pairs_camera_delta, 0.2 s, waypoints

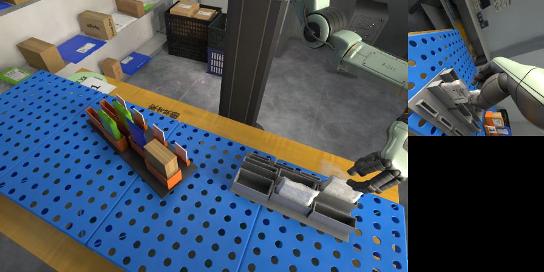R 400 110 617, -53 50 68, -35 60 -71, 27, tips 20 33 149, 31 79 150, 8 79 150, -13 49 80. Camera 774, 1 -65 -76

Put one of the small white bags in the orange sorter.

position x=-1 y=+12 z=+16 rotation rx=+0.1 ry=+0.0 rz=+0.0 grip=-2 thumb thumb_x=+0 thumb_y=+1 thumb_z=+0 index index_x=+0 index_y=+0 index_z=+0 middle middle_x=+0 middle_y=-1 middle_z=+0 ring ring_x=+0 ring_y=+0 ring_z=+1
